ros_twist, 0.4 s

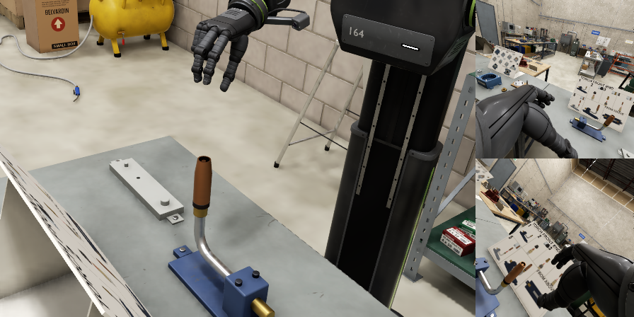R 560 -79 279, 45 5 -89, 89 10 45, 55, tips 13 5 105, 20 73 105, 5 73 105, -9 34 55, -18 33 50. L 399 313 401, 32 -71 -63, -89 -45 6, 81, tips 13 10 103, 18 -89 104, 3 -89 105, -11 -90 102, -24 -88 86. Base. Camera 1141 381 570, -71 -50 -49, -61 79 9

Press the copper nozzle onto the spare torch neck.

finished: true
